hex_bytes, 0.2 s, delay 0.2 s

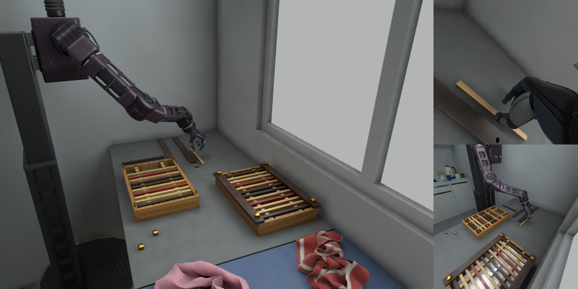R -97 569 1328, -10 99 -3, 92 10 38, 10, tips 13 23 104, 13 55 105, 6 36 62, -8 34 55, -18 33 50. Base. Camera 614, 0 38 92, 100 1 0

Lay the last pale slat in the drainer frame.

7FC80088380C7FA802DD7800800800800800800800800800800800800800800800800800800
